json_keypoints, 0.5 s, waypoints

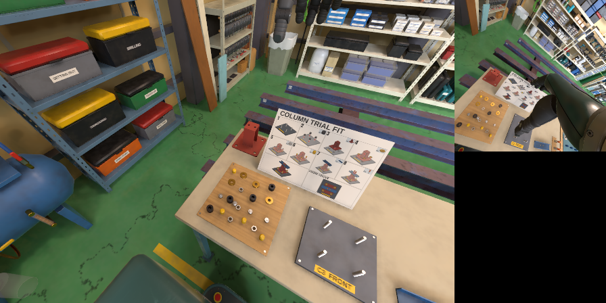R 442 125 1493, 0 0 -100, 100 0 0, 96, tips 15 -12 123, 21 106 124, 4 106 125, -13 107 122, -28 104 102. Base. Head 32 48. Camera 120 44 1559, 57 35 -75, 52 -85 0
{"arm": {"points": [442.6, 125.4, 1612.6, 384.2, 125.4, 1492.8, 500.2, 125.2, 1492.5], "thumb": [14.9, -12.0, 123.1], "index": [21.1, 105.6, 124.2], "middle": [3.9, 106.3, 125.3], "ring": [-12.5, 106.7, 121.6], "little": [-28.1, 104.4, 102.2]}, "base": [0.0, 0.0, 0.000], "head": [0.551, 0.841]}

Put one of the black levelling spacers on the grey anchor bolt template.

{"arm": {"points": [443.5, 122.5, 1612.7, 385.2, 122.8, 1492.9, 501.2, 122.6, 1492.6]}, "base": [-12.2, 27.8, 0.034]}
